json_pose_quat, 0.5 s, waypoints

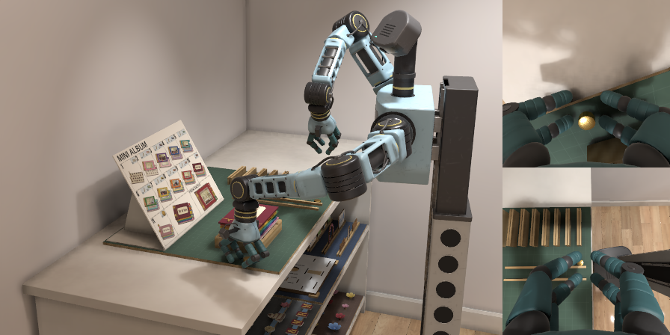R 283 -102 1029, -7 -47 -88, -99 15 0, 11, tips 19 -13 130, 19 14 131, -19 14 131, -19 -14 131. L 445 380 824, 5 8 -100, 86 -50 0, 32, tips 19 24 109, 19 -24 109, -19 -24 109, -19 24 109. Base. Camera 57 2023 1669, 20 -93 -32, -98 -21 0
{"right": {"position": [0.283, -0.102, 1.029], "rotation": [0.187, 0.631, -0.735, 0.161], "gripper": 0.011, "thumb": [0.019, -0.013, 0.130], "index": [0.019, 0.014, 0.131], "middle": [-0.019, 0.014, 0.131], "ring": [-0.019, -0.014, 0.131]}, "left": {"position": [0.445, 0.380, 0.824], "rotation": [0.021, -0.866, -0.497, -0.040], "gripper": 0.032, "thumb": [0.019, 0.024, 0.109], "index": [0.019, -0.024, 0.109], "middle": [-0.019, -0.024, 0.109], "ring": [-0.019, 0.024, 0.109]}, "base": [0.000, 0.000, 0.000]}

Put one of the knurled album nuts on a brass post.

{"right": {"position": [0.283, -0.101, 1.029], "rotation": [0.187, 0.632, -0.735, 0.161], "middle": [-0.019, 0.013, 0.131], "ring": [-0.019, -0.013, 0.131]}, "left": {"position": [0.444, 0.377, 0.823], "rotation": [0.022, -0.866, -0.497, -0.041], "gripper": 0.027, "thumb": [0.019, 0.021, 0.109], "index": [0.019, -0.020, 0.109], "middle": [-0.019, -0.021, 0.110], "ring": [-0.019, 0.021, 0.110]}}
